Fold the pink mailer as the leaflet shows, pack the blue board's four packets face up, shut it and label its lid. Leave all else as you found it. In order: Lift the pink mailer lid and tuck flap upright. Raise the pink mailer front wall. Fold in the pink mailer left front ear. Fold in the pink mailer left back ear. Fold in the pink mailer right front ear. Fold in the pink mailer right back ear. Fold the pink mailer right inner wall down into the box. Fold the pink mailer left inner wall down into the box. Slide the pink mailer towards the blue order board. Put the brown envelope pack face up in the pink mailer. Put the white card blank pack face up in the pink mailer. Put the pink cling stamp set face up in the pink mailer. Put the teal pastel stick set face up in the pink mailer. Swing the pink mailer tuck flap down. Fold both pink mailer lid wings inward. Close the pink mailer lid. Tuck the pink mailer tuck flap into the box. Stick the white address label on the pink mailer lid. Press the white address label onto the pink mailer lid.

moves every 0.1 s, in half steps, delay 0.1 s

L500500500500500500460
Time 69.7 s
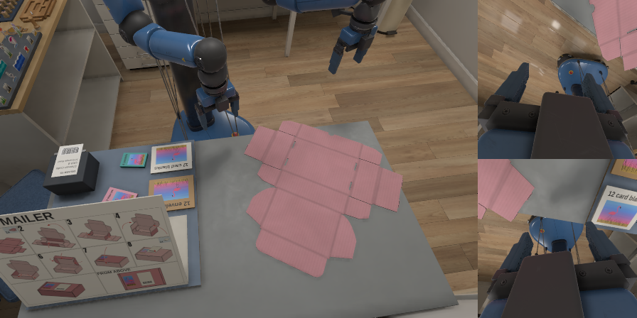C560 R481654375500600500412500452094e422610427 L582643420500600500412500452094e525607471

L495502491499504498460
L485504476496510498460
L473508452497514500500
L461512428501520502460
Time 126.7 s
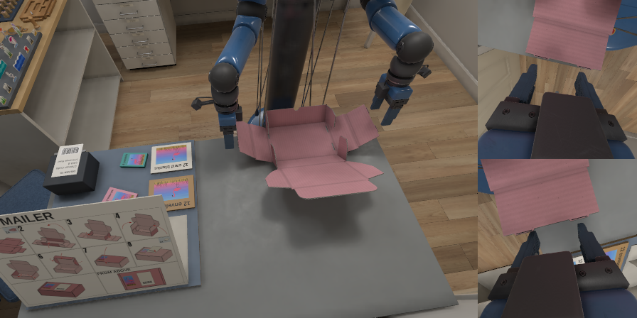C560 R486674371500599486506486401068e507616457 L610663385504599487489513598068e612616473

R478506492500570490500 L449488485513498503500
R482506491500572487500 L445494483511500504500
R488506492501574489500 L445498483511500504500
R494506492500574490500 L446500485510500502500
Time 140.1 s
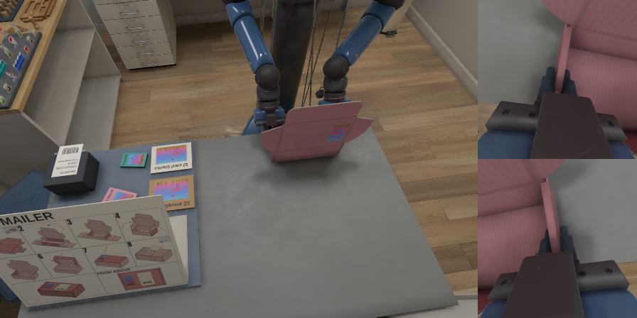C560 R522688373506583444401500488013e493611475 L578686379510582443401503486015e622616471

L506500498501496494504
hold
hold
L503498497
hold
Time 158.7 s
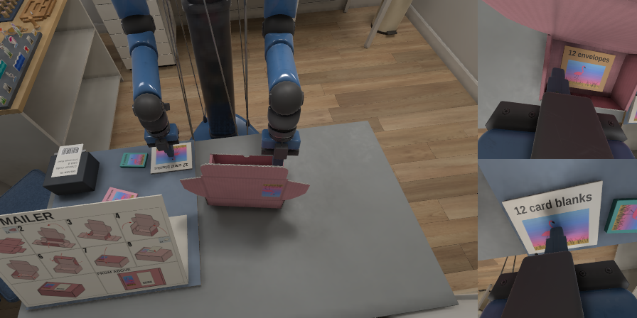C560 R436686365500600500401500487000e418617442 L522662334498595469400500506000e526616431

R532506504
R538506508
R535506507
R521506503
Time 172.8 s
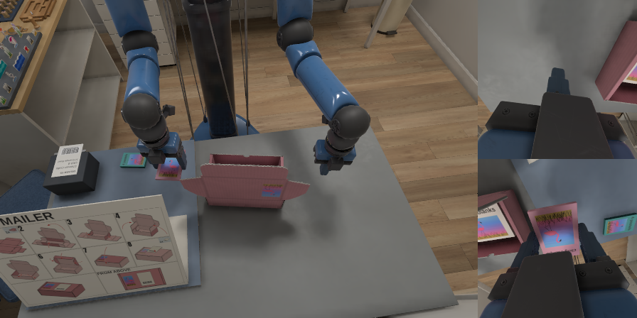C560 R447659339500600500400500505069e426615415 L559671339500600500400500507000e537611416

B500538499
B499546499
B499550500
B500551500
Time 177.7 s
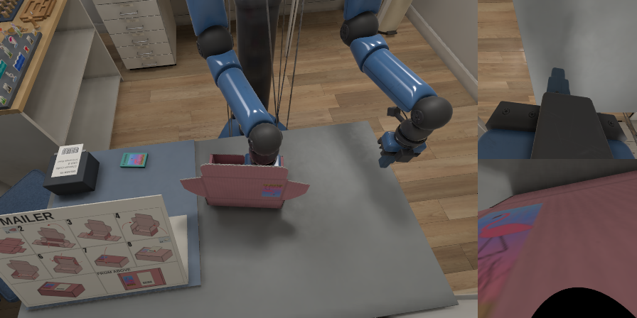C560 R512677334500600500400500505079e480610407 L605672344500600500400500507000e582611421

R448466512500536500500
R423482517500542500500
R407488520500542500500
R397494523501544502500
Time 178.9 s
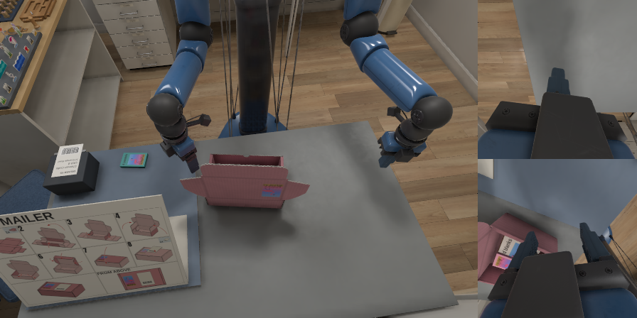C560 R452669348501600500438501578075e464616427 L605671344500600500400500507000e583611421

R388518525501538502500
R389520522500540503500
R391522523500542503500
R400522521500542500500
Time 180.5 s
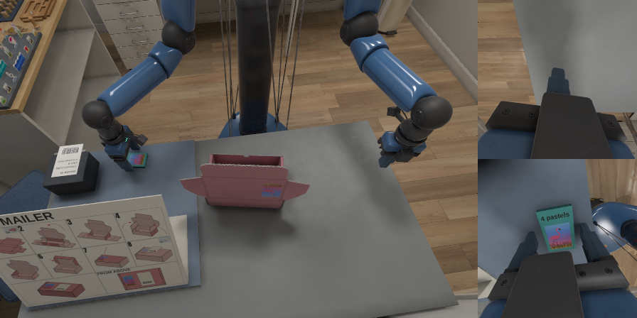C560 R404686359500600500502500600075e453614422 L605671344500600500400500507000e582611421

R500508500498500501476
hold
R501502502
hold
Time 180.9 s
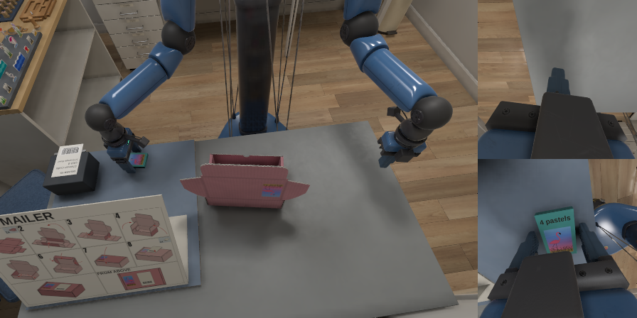C560 R404689359500600500502500600065e452614421 L605671344500600500400500507000e582611421

hold
hold
R500496500
R500486500500500500496
R504472499500496500500
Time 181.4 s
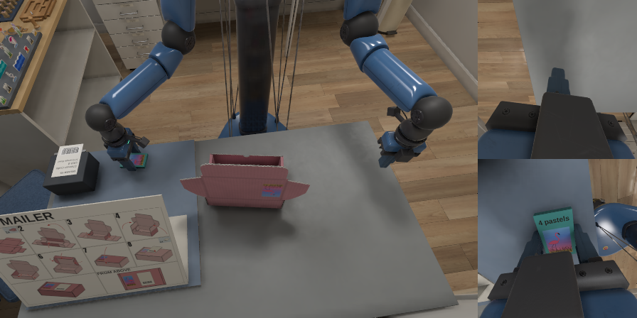C560 R404688359500600500502500600054e452614421 L605671344500600500400500507000e582611421

R525460492500480500500
R549454488500462500500
R573454481500450500500
R592456476502448499500
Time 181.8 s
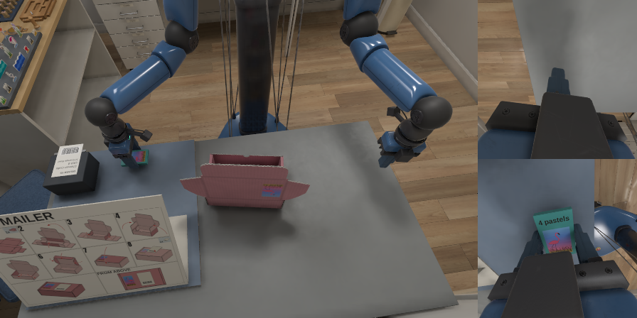C560 R410681358500600500487500599054e455615424 L605671344500600500400500507000e582611421

R605462473502448499500
R612470469500448497500
R617476468500450497500
R621482470499450498500
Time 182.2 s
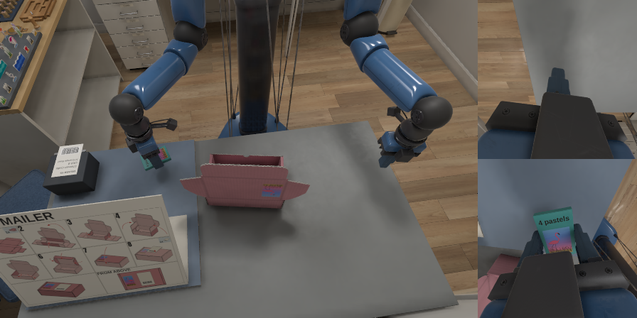C560 R432672351500600500449500586054e461616426 L605672344500600500400500507000e582611421

R622486469499450498500
R621490467502450499500
R620492466502448499500
R617496468499446498500
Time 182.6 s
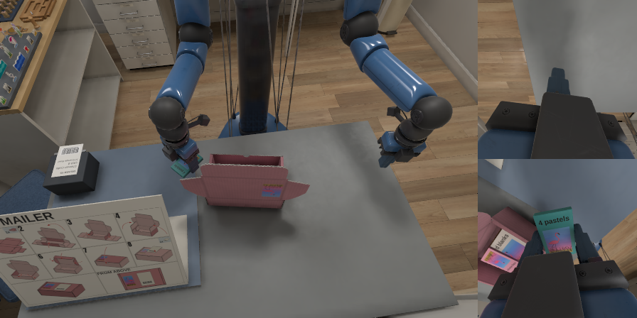C560 R459669344499600500420499560054e465616423 L605671344500600500400500507000e582611421

R606500472499446498500
R593504475500450497500
R571504480500456497500
R548504486499462498500
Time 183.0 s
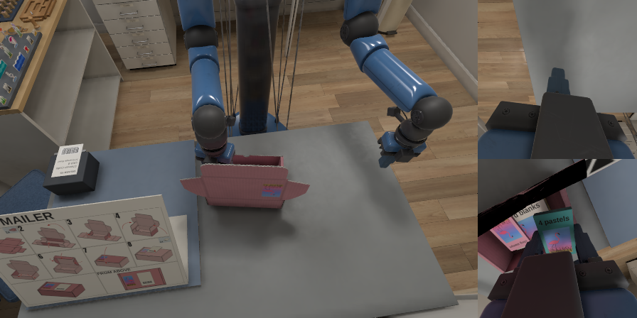C560 R483669338500600500403500523054e470614416 L605672344500600500400500507000e582611421

R525502492500478500500
R507500499500494500500
hold
hold
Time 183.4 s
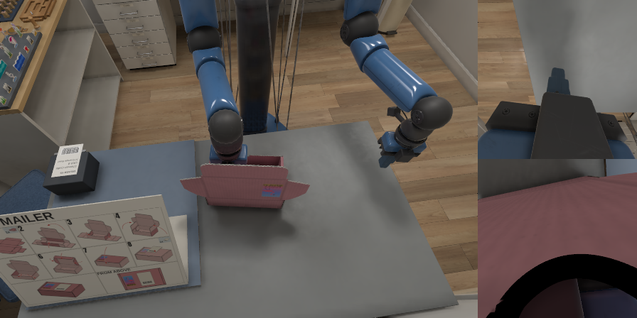C560 R489669336500600500400500505054e472613414 L605672344500600500400500507000e582611421

hold
hold
R500518500
R499536498
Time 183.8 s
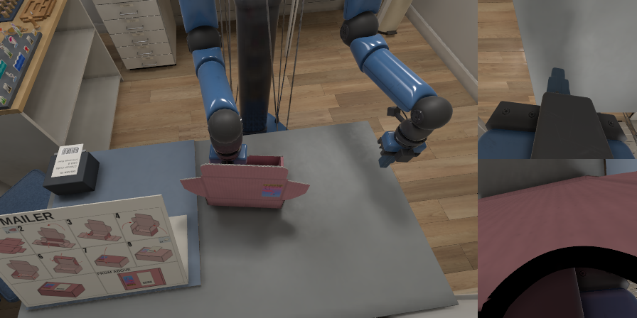C560 R489670336500600500400500505054e472613414 L605671344500600500400500507000e582611421

R497544500
R498548501
R501546502
R502538499
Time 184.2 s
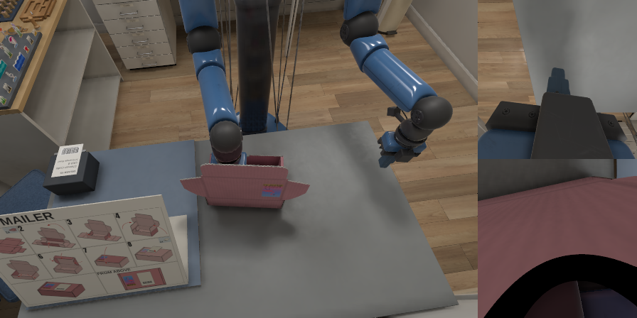C560 R489680336500600501400500505054e472613413 L605671344500600500400500507000e582611421

R500526500
R500516500500500500510
R500508500500500500509
hold
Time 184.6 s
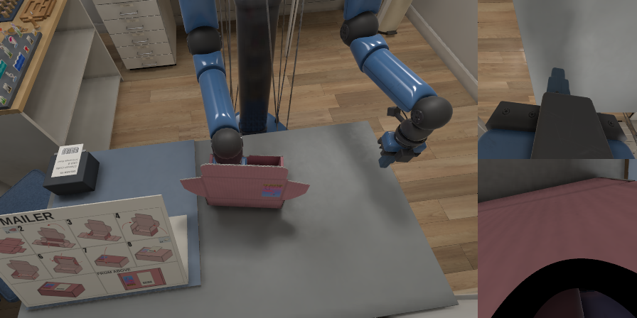C560 R489686336500600501400500505054e472613412 L605672344500600500400500507000e582611421

hold
hold
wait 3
R500478500
R500454500
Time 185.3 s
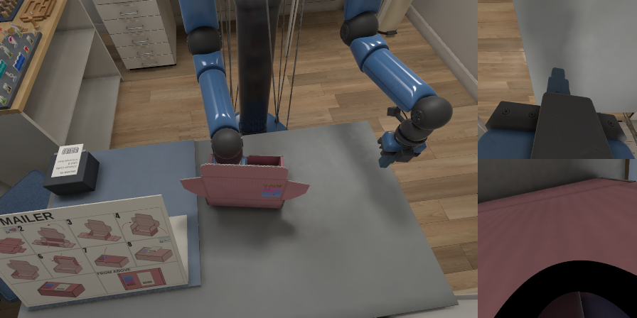C560 R489686336500600500400500505063e472613412 L605672344500600500400500507000e582611421

R498432501
R498422501499500498521 L496494501
R492434499498500491500 L471470503496496501500
R479454497496498483500 L443442503490490500500
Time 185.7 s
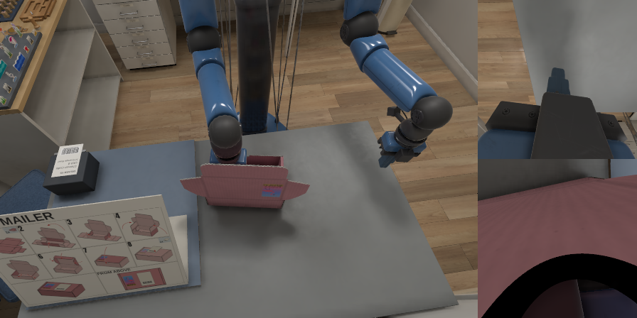C560 R489672336501600499400501505063e472614414 L604671344500600500400500507000e582611421

R466460494495498478500 L419430497489490499500
R460460492494498477500 L406428487490492500500
R454460489494498477500 L397428479488494502500
R450462487495498478500 L392430473487494500500
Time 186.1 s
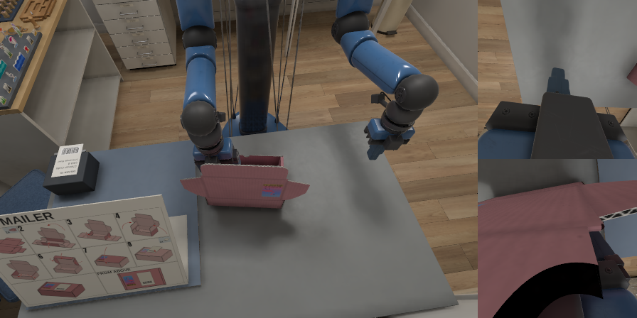C560 R483662334516599495401516504084e468614416 L588657344500600492400500500000e577613426

R448464484495498478500 L389434470489496499500
R446466485495498481500 L388436465488498502500
R442468483496498483500 L387438464487498500500
R440470485496498483500 L386440462487500500500
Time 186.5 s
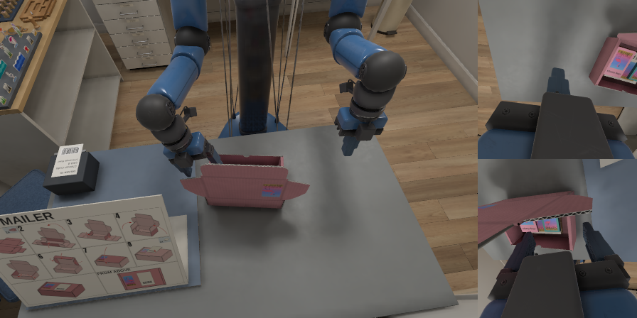C560 R471654331532594491405532501084e463614414 L563642337501598482400500497000e570612422

R439472483497498484500 L386444460487502500500
R438472481497498484500 L385446458486502502500
R439474483497496484500 L385450455483504501500
R439476483498496486500 L386452454482504500500
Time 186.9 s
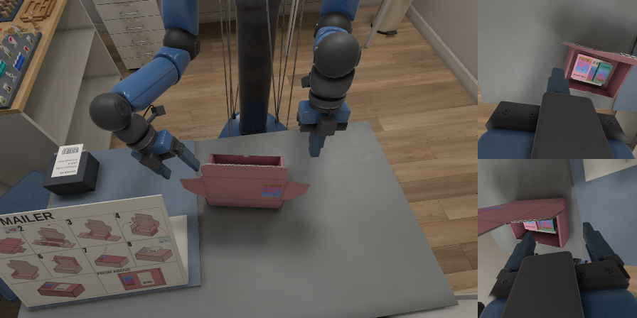C560 R457647328545589489411545498084e456611408 L538629329501596472400500497000e560607413

R442478483497498487500 L393460456482506500500
R446482485494500487500 L403468458480508501500
R456486487498500488500 L422478463477510501500
R465488490501500492500 L443488469477510501500
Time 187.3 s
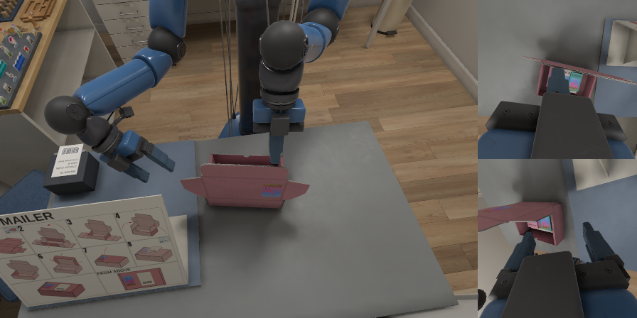C560 R444643324555583488416555495084e447607402 L513620319500591459400500502000e548601407

R482492494501500494500 L470496483
L493500495496502501500
hold
hold
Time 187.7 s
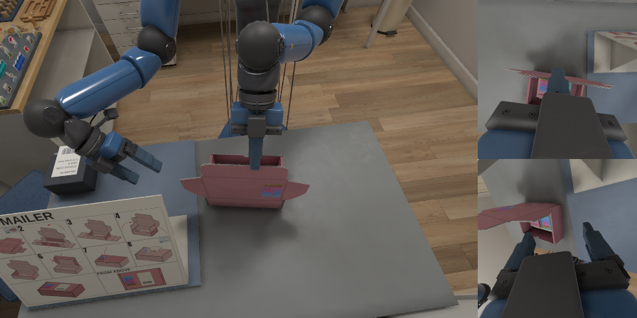C560 R439641322559580488419559495084e443604399 L505619315497586450400500506000e545600407

hold
hold
L503512503
L504522505500498500500
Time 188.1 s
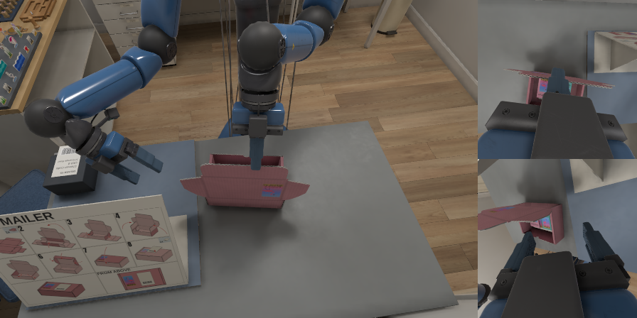C560 R439641323559580488419558495084e444604399 L505619315497586450400500506000e545600407

L504518507
L503516510
L503516513
L504518517
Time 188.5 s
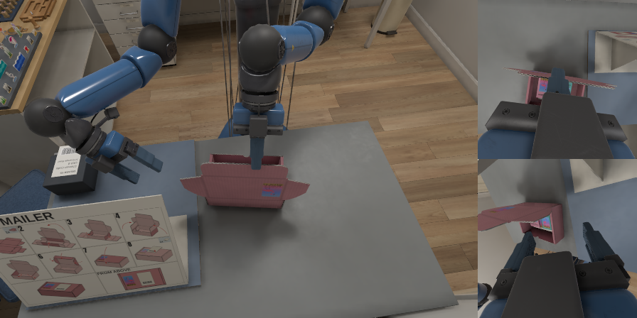C560 R439641323559580488419558495084e444604399 L506621316497586449400500506000e546601409

L502520522
L504522523
L504528520
L503536513
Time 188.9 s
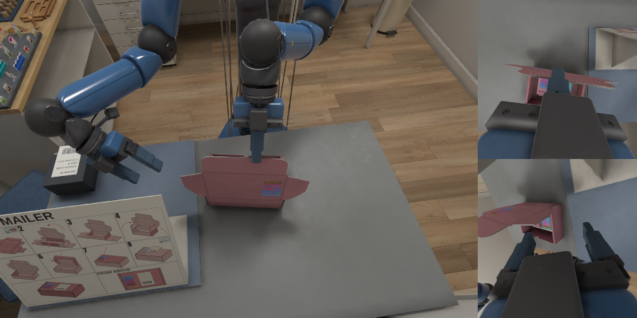C560 R439641323559580488419558495084e444604399 L506621321497586448400500506000e547603412

L502548506
L503558500
L502558493
L502554493
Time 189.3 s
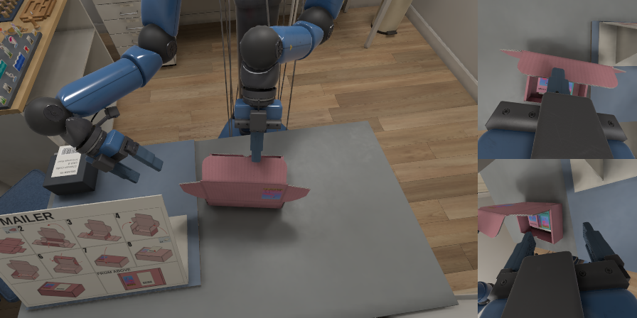C560 R439641323559580488419558495084e444604399 L506627323497586449400500506000e549605415

L503554497
L502554499
L502552499
L502548499
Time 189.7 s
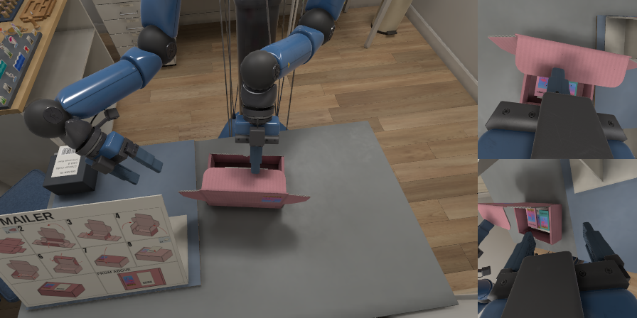C560 R439641323559580488419558495084e444604399 L506639322497586450400500505000e550607417

L503540500
L503530503
L501520504
hold
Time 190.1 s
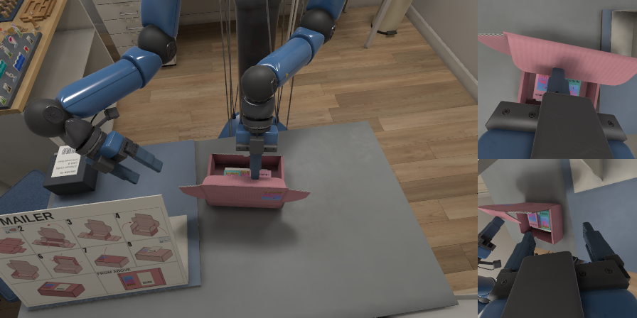C560 R439641323559580488419558495084e444604399 L506647323497586449400500505000e551608418

L502488499
L500466497
L499448506
L501438517
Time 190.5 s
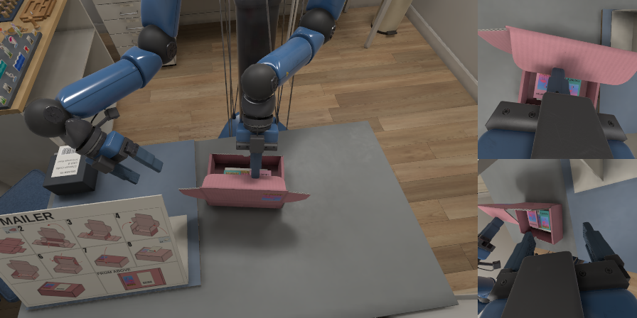C560 R439641323559580488419558495084e444604399 L506644323497586449400500505000e551607418

L502436527
R503498500498500501510 L506444529503502503540
R513496500 L526460507515508518540
R529492497497502500500 L550476482527514535540
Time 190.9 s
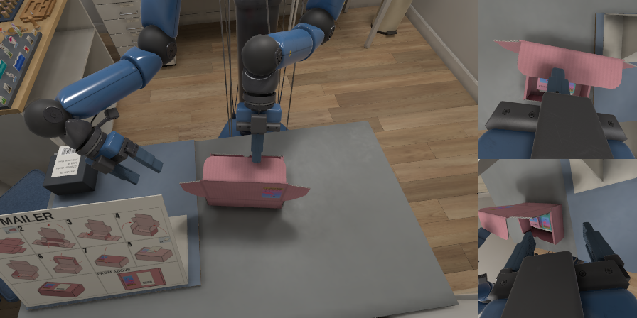C560 R439641322558580488419558495084e444605399 L507631328496587450400499506000e551608419

R549484493 L573494466532516541540
R566476492500498500500 L585508461532518541540
R576474491 L582518464530516540540
R575476490503498500500 L571520467529514538540
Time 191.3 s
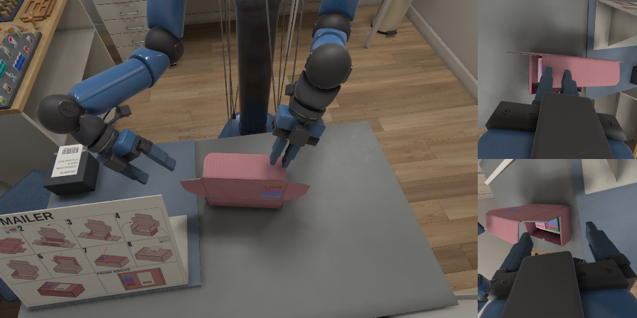C560 R449638321558580487419558495094e448606400 L521629322466590473406469514026e561605409

R565484493 L553518477525514534540
R549492496502498499500 L534514485522512526539
R526498500 L516508494511506514500
L504502499
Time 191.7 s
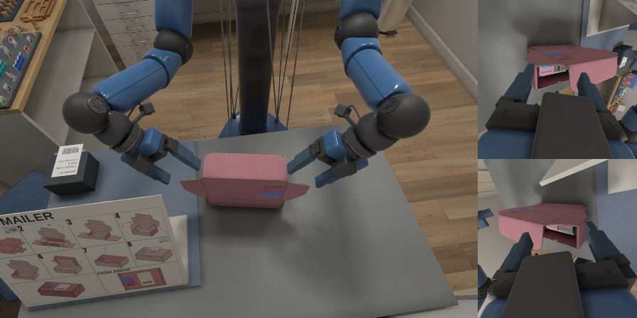C560 R464634319558581489419558494094e453607399 L534634316442581496419443514084e571598397

R498498501 L498500501500500500500
hold
hold
R504520499503498500500 L493520498
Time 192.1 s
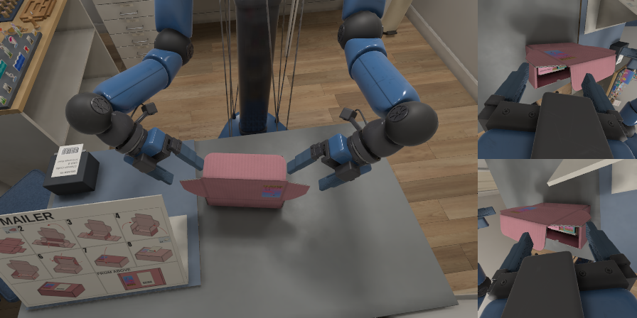C560 R465634319558580489419558494094e454607399 L534634316441580497420441514094e572598396

R507538496 L488536495
R513532497 L483532498
R517518499 L483518501
R514506507 L486506509
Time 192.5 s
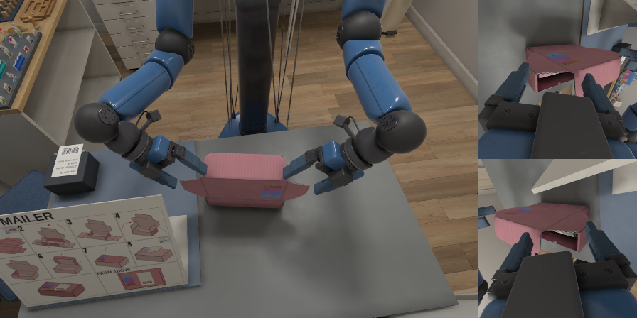C560 R467640319559581491419558494094e454607399 L532640315441580497420442514094e571598396

R508500516 L493500516
R505498522 L498498523
R506498523502500499500 L496500524
R509500524 L495500525501500502500
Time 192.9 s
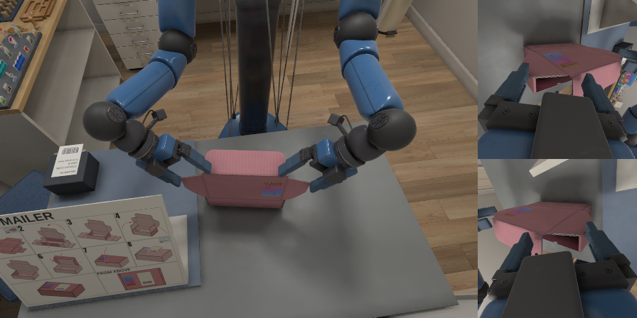C560 R468641321558581491419558494094e456609402 L531640318441581497420442514094e570600399

R509500524503502497500 L492500525504498502500
R513500525503504497500 L486502524504496502500
R519500523505506496500 L482500525505494503500
R526502522506506495500 L476500528507494505500
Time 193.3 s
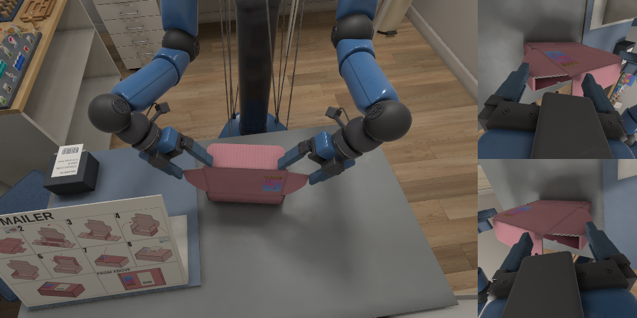C560 R469641326557582491418557498094e457611407 L531641323442582497419443511094e570603403

R529502523506506495500 L474504525507492505500
R532504520506508495500 L471504521507492505500
R534504513506510495500 L468504518507490505500
R534504506508512494500 L468504511508488504500
